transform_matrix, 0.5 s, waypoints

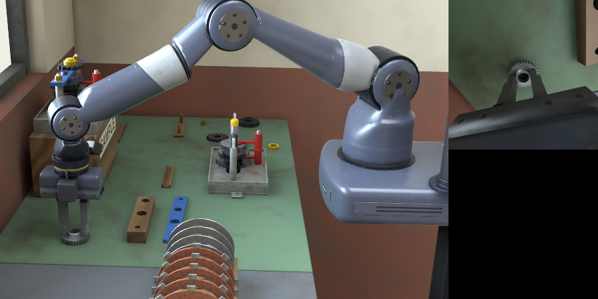R 665 205 24, 1 -1 -100, -100 4 -1, 27. Camera 368 1437 669, 1 -93 -36, -100 -2 2
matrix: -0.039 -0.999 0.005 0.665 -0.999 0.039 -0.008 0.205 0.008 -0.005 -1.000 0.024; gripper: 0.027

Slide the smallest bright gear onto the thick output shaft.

matrix: -0.039 -0.999 0.010 0.617 -0.999 0.039 -0.005 0.149 0.005 -0.010 -1.000 0.082; gripper: 0.019
